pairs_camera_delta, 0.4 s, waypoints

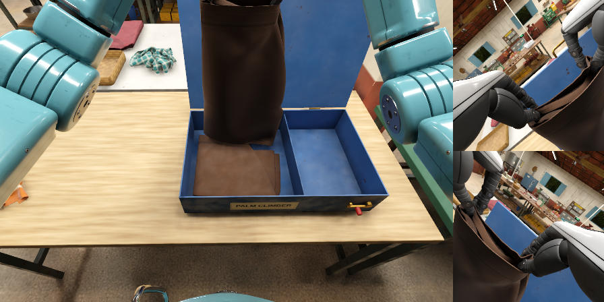R 100 -327 484, -23 47 85, -26 -87 41, 0, tips 15 37 125, 22 50 125, 6 51 126. L -38 -328 462, 8 43 90, -4 90 -43, 0, tips 16 -36 124, 21 -49 125, 3 -47 122. Base. Head 0 52. Camera 674, 0 -61 -79

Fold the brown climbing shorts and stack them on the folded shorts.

R: position x=+1 y=+24 z=+7 rotation rx=-0.3 ry=-0.5 rz=-1.0 thumb thumb_x=+7 thumb_y=+45 thumb_z=-26 index index_x=-4 index_y=-29 index_z=-17 middle middle_x=-1 middle_y=-14 middle_z=-8 | L: position x=-4 y=+23 z=+9 rotation rx=-0.4 ry=-0.7 rz=-0.8 thumb thumb_x=+5 thumb_y=-42 thumb_z=-23 index index_x=-4 index_y=+29 index_z=-17 middle middle_x=+3 middle_y=+8 middle_z=-4 | base forward=+0 left=+0 turn_left=+0.0
